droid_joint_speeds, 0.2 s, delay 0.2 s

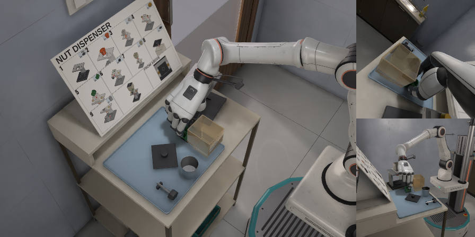R joints -11 18 96 25 73 -122, 583 250 55, 8 6 -100, -2 100 5, 18, tips 22 38 176, 22 94 178, 9 62 105, -14 57 94, -31 55 84. Torso joints 325. Camera 114 838 1138, 38 -45 -81, -76 -65 0

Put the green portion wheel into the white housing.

[0.00, 0.00, 0.00, 0.00, 0.00, 0.00, 0.96, 0.000, 0.018, -0.005, 0.003, -0.023, -0.007, 0.000, -0.001, -0.008, 0.000, 0.000, -0.008, 0.000, 0.000, 0.000, 0.000]
